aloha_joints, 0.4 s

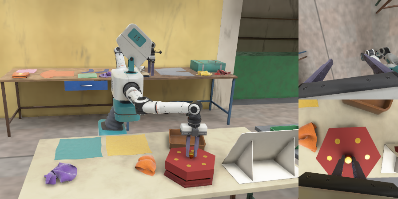R joints 51 93 -41 58 -94 99 -117, 286 -740 913, 0 0 -100, 99 -15 0, 29. L joints 10 121 4 94 123 -101 5, 333 496 1084, 0 0 -100, 0 -100 0, 128. Torso joints 285. Base. Camera -223 -1930 1606, 21 93 -30, 98 -21 4
[0.178, 2.120, 0.064, 1.633, 2.138, -1.771, 0.088, 1.00, 0.891, 1.632, -0.724, 1.006, -1.634, 1.731, -2.034, 0.23, 0.285, 0.000, 0.000, 0.000]

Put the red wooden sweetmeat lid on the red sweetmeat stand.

[0.180, 2.119, 0.063, 1.633, 2.138, -1.771, 0.088, 1.00, 0.868, 1.649, -0.763, 1.020, -1.587, 1.686, -2.005, 0.00, 0.285, 0.000, 0.000, 0.000]
